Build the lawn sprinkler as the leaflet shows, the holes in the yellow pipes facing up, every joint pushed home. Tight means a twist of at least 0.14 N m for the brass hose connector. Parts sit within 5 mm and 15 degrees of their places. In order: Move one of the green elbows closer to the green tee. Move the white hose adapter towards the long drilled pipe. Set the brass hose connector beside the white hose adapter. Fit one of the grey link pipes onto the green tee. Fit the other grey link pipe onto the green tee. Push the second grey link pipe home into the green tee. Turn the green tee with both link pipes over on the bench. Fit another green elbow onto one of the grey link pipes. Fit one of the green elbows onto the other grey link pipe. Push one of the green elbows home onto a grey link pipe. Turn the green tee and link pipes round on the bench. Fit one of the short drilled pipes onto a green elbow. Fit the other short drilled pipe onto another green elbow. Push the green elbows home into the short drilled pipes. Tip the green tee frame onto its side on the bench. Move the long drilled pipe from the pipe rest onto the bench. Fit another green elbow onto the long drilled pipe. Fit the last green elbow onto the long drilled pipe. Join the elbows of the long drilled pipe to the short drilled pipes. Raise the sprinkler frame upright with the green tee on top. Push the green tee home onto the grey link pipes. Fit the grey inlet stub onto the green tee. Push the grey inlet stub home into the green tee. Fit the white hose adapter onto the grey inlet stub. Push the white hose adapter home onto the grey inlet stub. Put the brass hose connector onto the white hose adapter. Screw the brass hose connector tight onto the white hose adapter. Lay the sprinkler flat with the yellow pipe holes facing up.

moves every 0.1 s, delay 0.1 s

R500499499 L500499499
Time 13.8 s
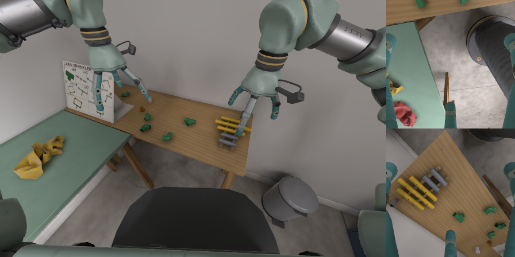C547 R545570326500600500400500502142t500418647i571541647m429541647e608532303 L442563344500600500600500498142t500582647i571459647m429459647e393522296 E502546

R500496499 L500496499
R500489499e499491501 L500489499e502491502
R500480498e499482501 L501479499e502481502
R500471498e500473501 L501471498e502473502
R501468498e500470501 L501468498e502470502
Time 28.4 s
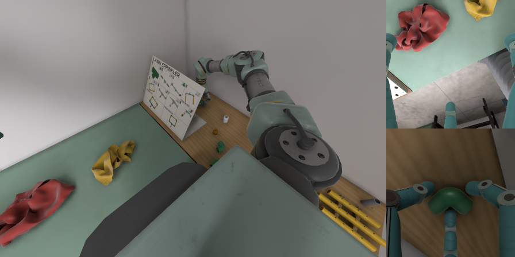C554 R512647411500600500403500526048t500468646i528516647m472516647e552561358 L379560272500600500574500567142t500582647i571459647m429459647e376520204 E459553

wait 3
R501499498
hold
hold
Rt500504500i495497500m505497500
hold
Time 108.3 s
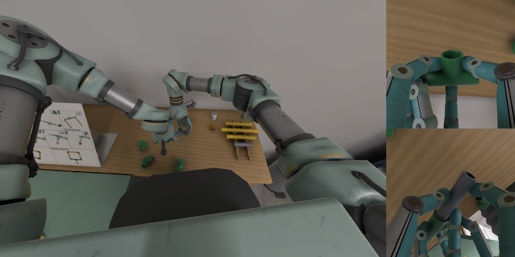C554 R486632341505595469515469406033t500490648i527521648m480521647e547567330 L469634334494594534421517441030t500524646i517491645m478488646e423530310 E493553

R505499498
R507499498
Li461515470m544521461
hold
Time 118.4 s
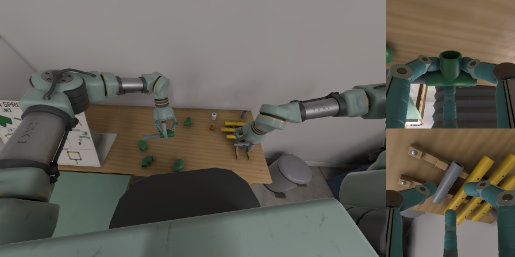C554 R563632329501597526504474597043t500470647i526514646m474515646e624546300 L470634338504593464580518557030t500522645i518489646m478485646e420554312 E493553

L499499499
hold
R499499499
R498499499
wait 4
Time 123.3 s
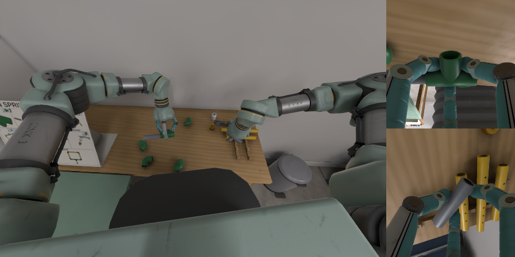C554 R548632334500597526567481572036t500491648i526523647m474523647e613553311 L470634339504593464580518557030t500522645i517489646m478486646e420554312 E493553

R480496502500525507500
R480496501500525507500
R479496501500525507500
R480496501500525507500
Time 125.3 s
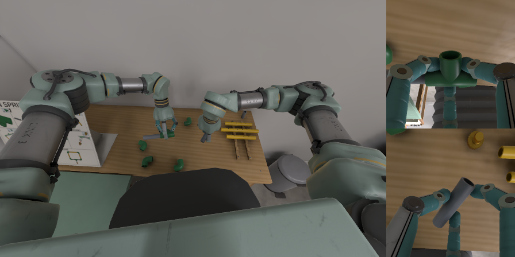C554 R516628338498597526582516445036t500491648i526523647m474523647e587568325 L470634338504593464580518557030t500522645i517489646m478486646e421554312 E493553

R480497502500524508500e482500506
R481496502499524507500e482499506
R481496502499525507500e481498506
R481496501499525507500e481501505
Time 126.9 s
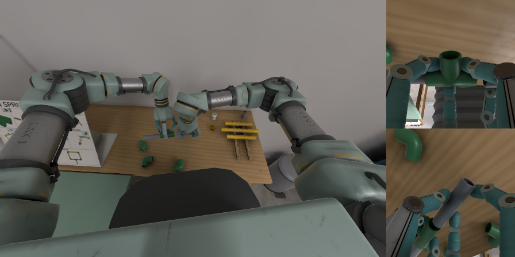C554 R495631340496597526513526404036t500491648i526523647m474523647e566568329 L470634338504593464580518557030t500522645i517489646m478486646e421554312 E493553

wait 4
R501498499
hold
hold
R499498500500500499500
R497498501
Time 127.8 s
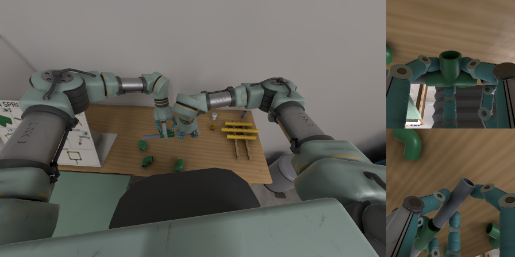C554 R494632340496597526513526404036t500491648i526523647m474523647e566568329 L470634338504593464580518557030t500522645i517489646m478486646e421554312 E493553

R495498502500499498500
R494498502
R495498501
hold
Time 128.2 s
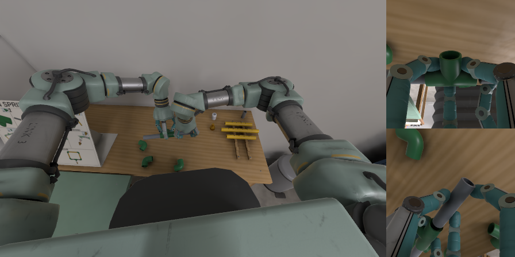C554 R493631341497597526515526404036t500491648i526523647m474523647e565567330 L470634338504593464580518557030t500522645i517489646m478486646e421554312 E493553

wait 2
R500498499
R499498499500499500500
R497498499
R495498498
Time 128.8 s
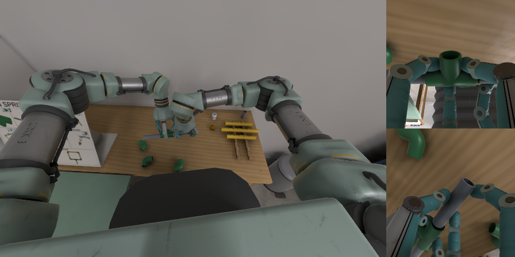C554 R492631341497597525515526405036t500491648i526523647m474523647e563567330 L470634338504593464580518557030t500522645i517489646m478486646e421554312 E493553

R494498498
R493499498
R493499498
R493499498
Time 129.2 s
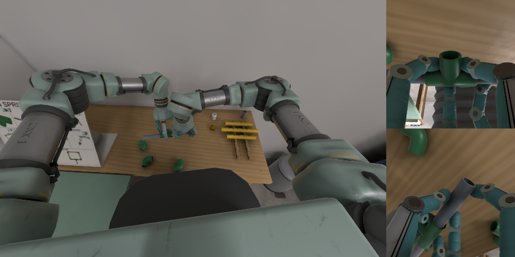C554 R491631341497597525516525405036t500492648i526523647m475523647e561567330 L470634338504593464580518557030t500521645i518489646m478485646e421554312 E493553

R494498498
hold
R497498498i497488498 Lt501476487i458517465
Rm500488499
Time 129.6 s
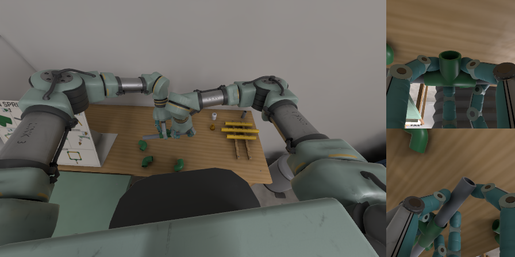C554 R489631341498597525515525405036t500492648i527523647m475524647e560567330 L469634338504593464580518557030t500521645i518488646m479485646e420554312 E493553

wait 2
R496499498
R494499498
R493499498
R492498498
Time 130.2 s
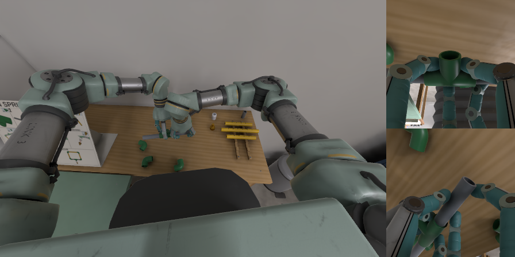C554 R489631341498597525515525405036t500492648i527523647m475523647e559567330 L469634338504593464580518557030t500521645i518488646m479484646e420554312 E493553

R492498497
R491498497
R491498497
R491498498
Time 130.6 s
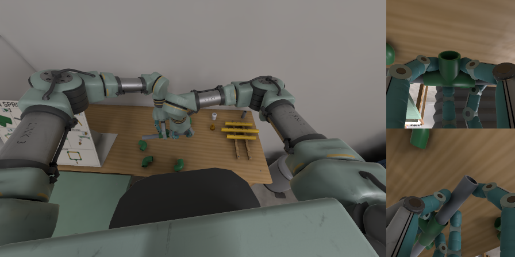C554 R487631340498597525515525404036t500492648i529524648m477523647e558567330 L469634338504593464580518557030t500520644i518488646m479484646e420554312 E493553

R492498498
hold
R498498499 Lt501477488i457517465
R502498499
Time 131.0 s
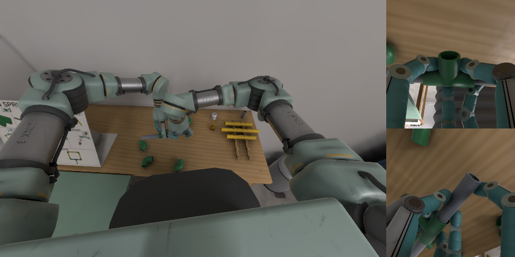C554 R486631340498597525515525404037t500492648i531524648m477523647e557567330 L469634338504593464580518557030t500520644i518487646m479483646e420554312 E493553

R505498500
R506498500 Lt501478488
R505499500 Lt501477488
hold
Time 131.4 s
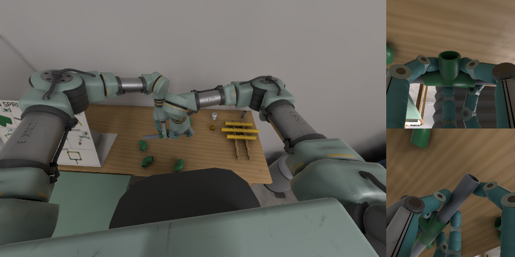C554 R488631340497597525516525405037t500492648i530524648m476523647e559567330 L470634338504593464580518557030t500520645i518488646m479484646e421554312 E493553

hold
Lt501477487m543525462
Lt501477487
Lt501476487
Rt500514493i494493499m501495500 Lt501476487
Rt500505498i498497500m500497500 Lt501476487
Rt500499500i501500500m499500500 Lt501476487
Rt500497500i502500500m498500500 Lt501476487
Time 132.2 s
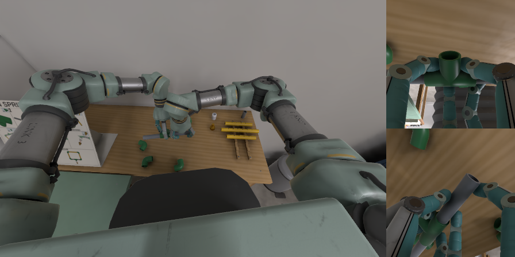C554 R488631340497597525516525405038t500492648i530525648m477525647e559567330 L470634338505593464580518557030t500521645i517488646m478485646e421554312 E493553

Rt500497500i503501500m496501500 Lt501476487i458516465
Rt500496500i504501500m495501500 Lt501476487
Rt500482499i511502499m487503500 Lt501476487
Rt500474499i514503499m483502500
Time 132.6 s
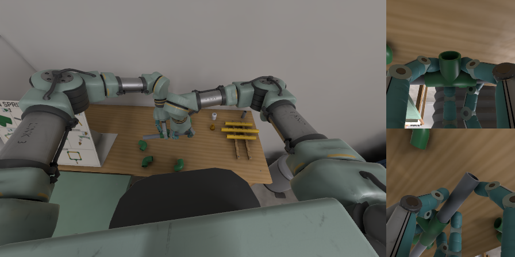C554 R488631340497597525516526405047t500487648i534527648m473526647e559567330 L470634338505593464580518557030t500521645i517488645m478486646e421554312 E493553

Rt500478499i511501499m487500500
Rt500488499i505499499m493500499
Rt500496499i499497499m495498499
Ri496497499m496496499
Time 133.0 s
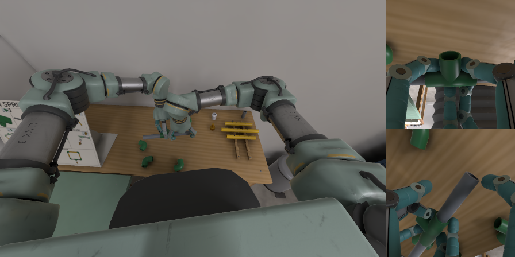C554 R488631340497597525516525405078t500463647i545528647m459528647e559567330 L470634338504593464580518557030t500521645i517488645m477486646e421554312 E493553

R501496499i495497500m497495500
R504485495i494496500
R507471491i496497500m498495500
R510457490499500500500i497498500
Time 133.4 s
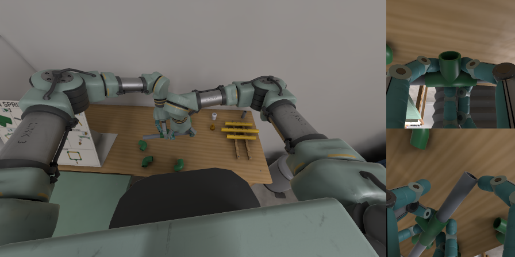C554 R488630340497597525516526405075t500462647i540523646m455526646e560565330 L470634338505593464580518557030t500521645i517488645m477486646e421554312 E493553

R512448491497500500500i497498500m502498500
R513440497493500499500i496497500m505500500
R513437503491500499500i495497500m507500500 L500498499t501476487i459517467m545523462
R511445505491500499500m507499500 L502497499501499496500
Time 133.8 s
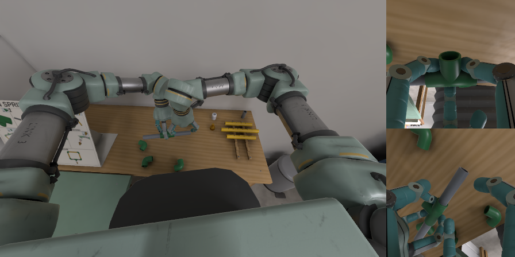C554 R491616338497597523516523404071t500462646i537521646m457523646e563557331 L470634338504593464580518557030t500521645i517488645m477486646e421554312 E493553

R509457505492500499500m506497500 L503496500502499492500
R506468503494500499500m506497500 L505494500504498486500
R505473503495500499500 L505493500506497481500
R504474502495500500500 L507492500507497478500
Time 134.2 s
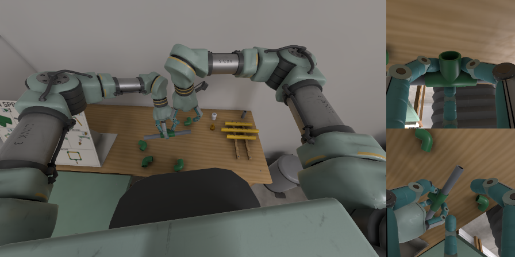C554 R495602340498599514516514402063t500462646i533519647m464521646e565546330 L471633339511593466581512558030t500521645i517488645m478486646e417554311 E493553

R504475503496500500500 L507492500507496476500
R504476502496500500500 L508491501507496476500
R505477503496500499500 L508491501507496476500
R505477502496500499500 L508491501507496476500
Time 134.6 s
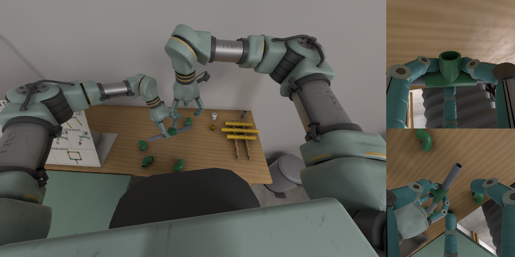C554 R496594341499600509516510402061t500462646i533519647m466520646e566541330 L474631339534590474579488561030t500521645i517488645m478485646e406560306 E493553

R505477503496500499500 L508492501507496476500
R504477502496501500500 L508492501507497476500
R503478502496500500500 L508492501507497476500
R500482501497500500500 L508492501508497475500
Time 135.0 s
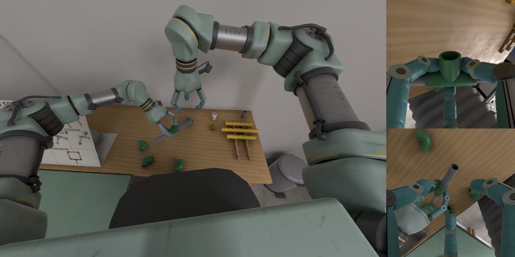C554 R497587342500600505516505401061t500462646i533519647m467520646e567537329 L477629340557580482570464562030t500521645i517488645m478485646e397568299 E493553

R497487500 L509493501508496475500
R494491499498500500500 L509493501507496475500
R493493499 L509493501507496476500
R492493499498500500500 L509493501507496476500
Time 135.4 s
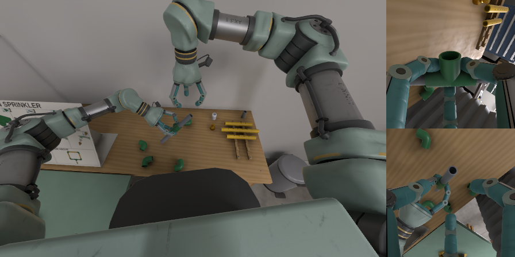C554 R496582342500600502516502401061t500462646i533519647m467520646e565533329 L481626341579561492553440559030t500521645i517488645m478485646e391581290 E493553

R492494499 L509493501507496476500
R492496499 L509493501507496476500
R491499498 L510493501507496476500
R491501498 L510493501507496476500
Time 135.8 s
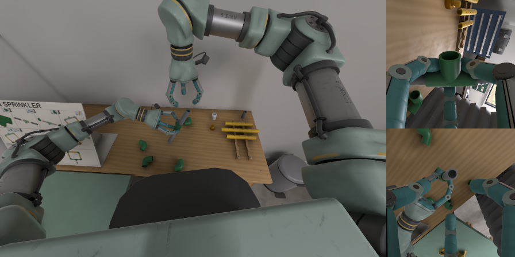C554 R493581342500600500516500401061t500462646i533519647m467520646e562532329 L484623342592539499533424556030t500521645i517488645m478485646e391592284 E493553

R491502497 L510494501507496476500
R491502497 L509495501506496477500
R491502497 L508498501505496480500
L507503500504497485500t501476487m545522462
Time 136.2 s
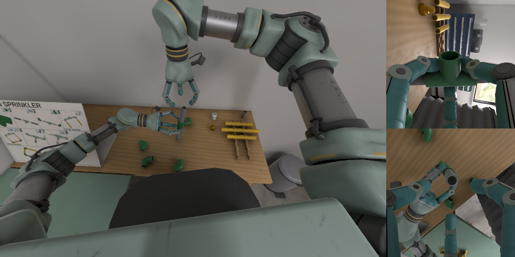C554 R490582342500600500516500401061t500462646i533519647m467520646e559533329 L487621343599515505510414551030t500521645i517488645m478485646e395604279 E493553

L505508500503498490500
R499499499 L504508499
hold
hold
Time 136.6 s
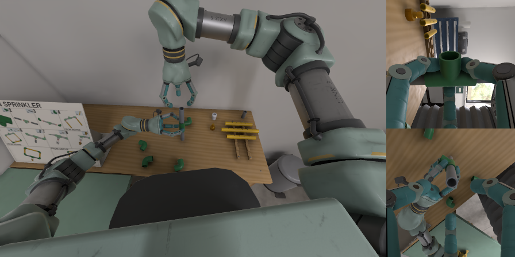C554 R489582342500600500516500401061t500462646i533519647m467520646e558533329 L488623344600503507499412548030t500521645i517488645m478485646e398609277 E493553

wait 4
R502499499
hold
hold
Rt500505500i496498500m504498500
hold
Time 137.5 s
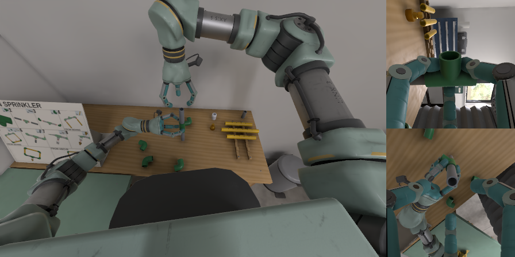C554 R489582342500600500516500401059t500463646i532519647m467519646e558533329 L488624344600503507499412548030t500521645i517488645m478485646e399609277 E493553

Rt500505500i496498500m504498500
Rt500505500i496498500m504497500
Rt500505500i496498500 Lt501476487i460517468
Rt500505500i496498500m504498500
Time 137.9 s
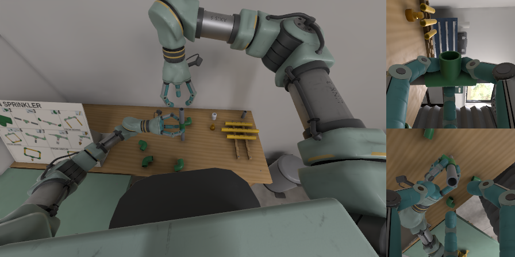C554 R489582342500600500516500401048t500469646i528516646m472516646e558533329 L488624344600503507499412548030t500521645i517488645m478485646e399609277 E493553

Rt500505500i496498500m504498500
Rt500505500i496498500m504498500
Rt500505500i496497500m504498500
Rt500505500i496497500m504498500
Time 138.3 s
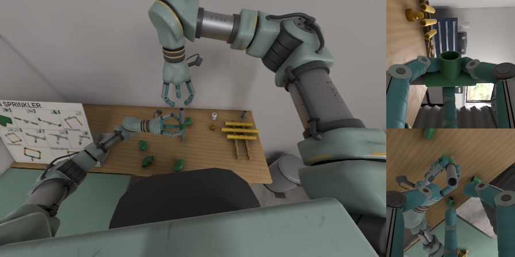C554 R489582342500600500516500401036t500476646i523513646m477514646e558533329 L488624344600503507499412548030t500521645i517488645m478485646e399609277 E493553

Rt500505500i496497500m504498500
Rt500505500i496498500m504498500
Rt500505500i496498500m504498500
Rt500505500i496498500m504497500
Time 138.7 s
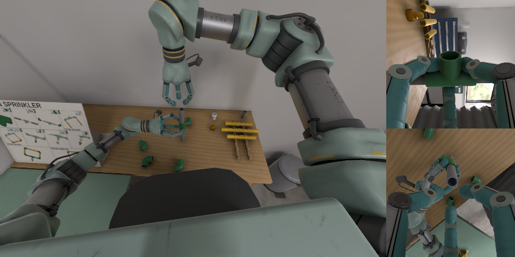C554 R489582342500600500516500401026t500482646i519511647m481512646e558533329 L488624344600503507499412548030t500521645i517488645m478485646e399609277 E493553

Rt500505500i496498500m504497500
Rt500505500i496498500m504497500
Rt500505500i496498500m504498500
Rt500505500i496497500m504498500
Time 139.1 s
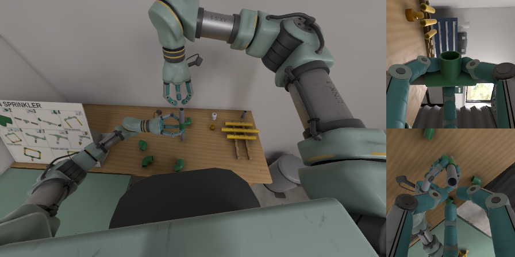C554 R489582342500600500516500401015t500488647i514508647m485509646e558533329 L488624344600503507499412548030t500521645i517488645m478485646e399609277 E493553

Rt500505500i496497500m504498500
Rt500505500i495497500m504497500
Rt500504500i495498500m504497500
Ri495497500m504497500
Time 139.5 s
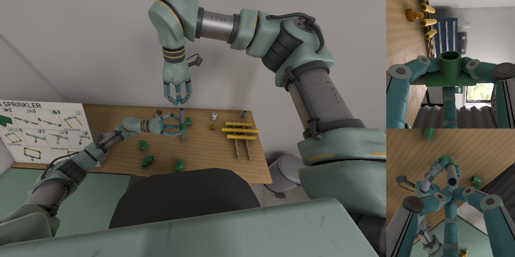C554 R489582342500600500516500401003t500494647i509505647m490506647e558533329 L488624344600503507499412548030t500521645i517488645m478485646e399609277 E493553

R502503498i495497500m505497500
R504511499i495497499m505497499
R505518499t500504498i495497497m504498498
R506521499t500506497i493496495m506497496e504520504
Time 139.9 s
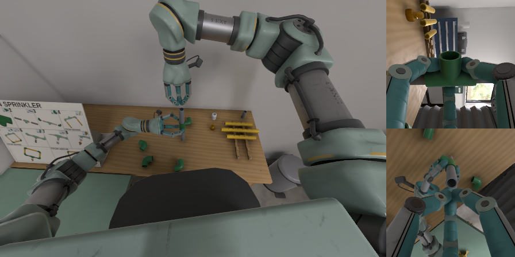C554 R489584342500600500516500401000t500494648i507504648m492504648e558534329 L488624344600503507499412548030t500521645i517488645m478485646e399609277 E493553

R505519499i493496496
R504516499m505497497
R502514499 L501500499
R502516499 L500501499
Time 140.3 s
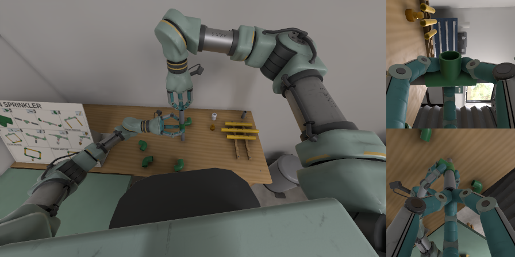C554 R490591342500600500516500401000t500494647i507505648m493505647e559539330 L488624344600503507499412548030t500521645i517488645m478485646e399609277 E493553

R501518499t500505497i494496496 L500503499
R501524499t500511494i487492492m512493492 L501505499
R501530500t500523485i473483477m527484478 L501507500
R502533501499500499500t500527482i469480472m531482473 L501507500
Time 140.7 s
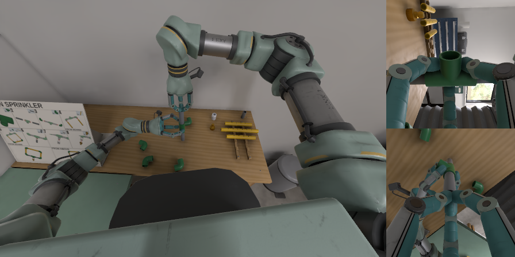C553 R490594342499600501516501401000t500496646i505505646m494504646e560542332 L488625345600503508499412548030t500521645i517489645m478485646e399610278 E493553

R502536500t500525483i470481474m529482475 L502507500
R502538500t500525483i470480473m530482474 L502506500
R502537499t500525482i469479472m530481473
R502533499t500525482i469478471m532481471
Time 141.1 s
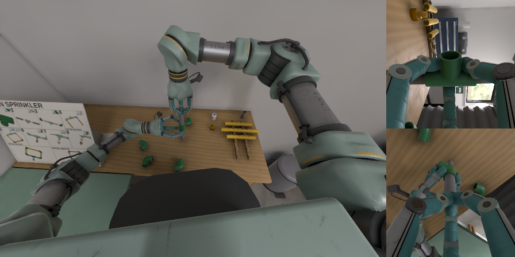C553 R490598343499600501516501401000t500498645i504506645m494505646e559545332 L488627345600503507499412548030t500521645i518489645m478485646e400611279 E493553

Ri469478470m532480470
R501500501500500500500t500526481i468477469m533480469 L501500501
Ri468477468m534479468
Rt500527480i467476467m534479467
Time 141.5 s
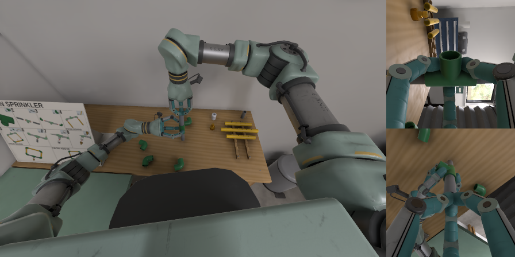C553 R490599343499600501516501401000t500497645i504506645m494505646e559545332 L488627345600503507499412548030t500521645i517489645m478485646e400611278 E493553

Rt500528478i466477465m535479465
Rt500529477i465476464
Ri466477464
R501499498t500517487i477483478m525485478
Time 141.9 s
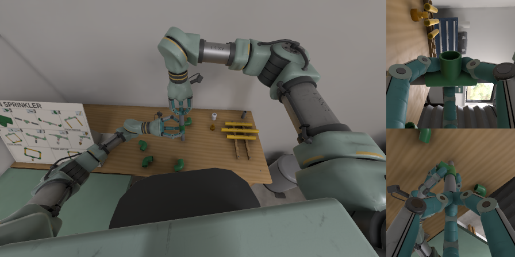C554 R490598342499600501516501401000t500497645i504506645m494504646e560545331 L488627344600503507499412548030t500521645i517489645m478486646e400611277 E493553

R500496499t500492498i502498495m500499495
R500488496500503500500t500474501i521509501m481510501
R500482491500507500500t500475502i523512502m479513502 Lt501475486i460516469
R500490483500513500500t500481502m482511503 L500499499
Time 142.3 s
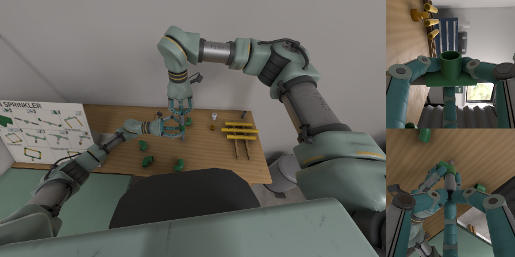C554 R490596341499600501513501401029t500476646i518511646m481511646e560543331 L488627344600503507499412548030t500521645i517489645m478486646e400611277 E493553

R500504477500518500500i509505501
R500519472500522500500
R500526471500524501500
R499528470500525501500
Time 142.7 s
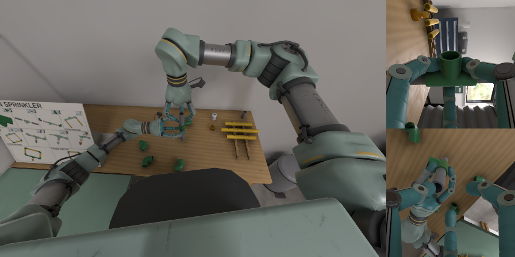C554 R490598335500600501496501400047t500469646i527516647m473516646e560545331 L488627344600503507499412548030t500521645i517489645m478485646e400611277 E493553

R500533468498525500500
R501541467496525499500
R501550466493525499500t500505501
R499490512501496501500t500503501i504502500m497502500 L500501502499500500500t501475486i457513469m543526460
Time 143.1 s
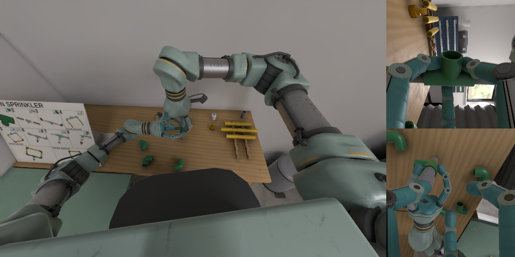C553 R488605328499600507466506406056t500456647i527516647m472516646e558554333 L488627344600503506500412547030t500522645i519491645m481483645e400611279 E493553

R501479517500488500500t500511500
Rt500517499m497502500 Lt501474486m542527461
Rt500512498 Lt501474485m542524463
Rt500508498
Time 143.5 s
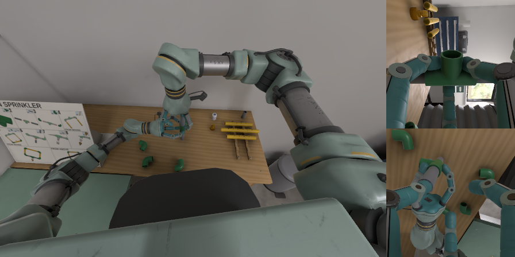C554 R489601330499600508475507403055t500465648i531518647m469518647e559549331 L488627343600503506500412548030t500522646i519490645m480485645e400610276 E493553

R502494497t500505498
R502491499 Lt501474485i456512468m542525462
R501486500t500500499 Lt501474485m541525463
R501481500t500496500 Lt501474485
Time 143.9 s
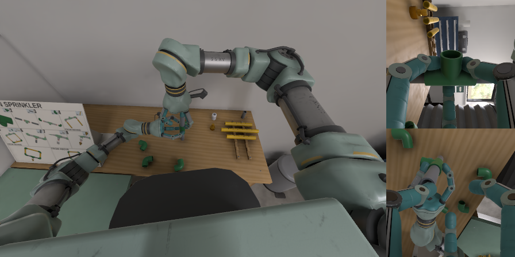C554 R489598331498600507476506403052t500470646i531518647m469518647e559548331 L488627343600503507499412548030t500522645i519490645m480485645e400611277 E493553

R501479499t500495501 Lt501474485
R501478498t500495501 Lt501474485
R501480498 Lt501474485i457512468m542525463
R501486499 Lt501474485
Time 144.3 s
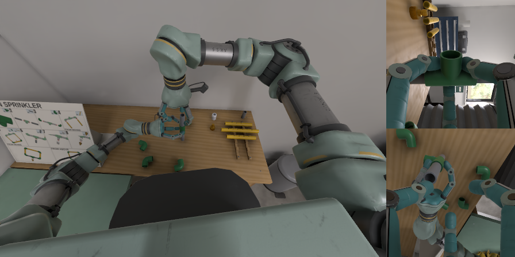C554 R489592330498600507476506403056t500465646i531518647m469518647e559543331 L488627343600503506499412548029t500522645i518490645m479485645e400611276 E493553

Lt501474485
Lt501474485i457512469
Lt502474485
Lt502474485
Lt502474485
R501501497500501500500t500502500i499499500m501499500 Lt502474485
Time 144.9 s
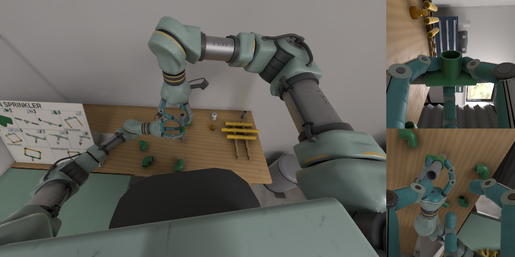C554 R489590330498600507476506403056t500464647i531518647m469518647e559542331 L488627343600503507499412548029t500522645i518489645m479486645e400611276 E493553

R501508492499505501500t500511497i486492496m514492496 Lt502474485
R501518486499510501500t500503500i497498500m503498500 Lt502474485m542525463
R501528479498516501500t500512497i485491495m515491495 Lt502474485
R501536473498520501500t500497502i504502502m496502502e496540502 L501499499t502474485e502499502
